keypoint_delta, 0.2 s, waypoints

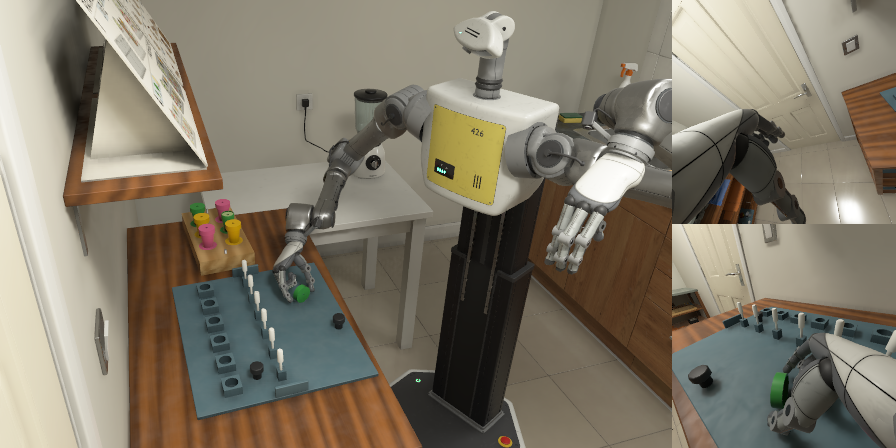R -79 1003 1369, 42 77 -48, -77 2 -64, 40, tips 12 12 134, 17 90 135, 6 47 80, -11 43 72. L 385 475 785, 0 100 0, 73 0 68, 104, tips 9 10 133, 25 -112 135, 7 -113 135, -11 -113 131. Base. Camera 1901, 1 49 87, 100 -2 0

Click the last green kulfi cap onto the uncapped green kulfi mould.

R510487489479521520486520525t500501500i500500500m500500499r500500499 L501500499499501500499500500 B500500500
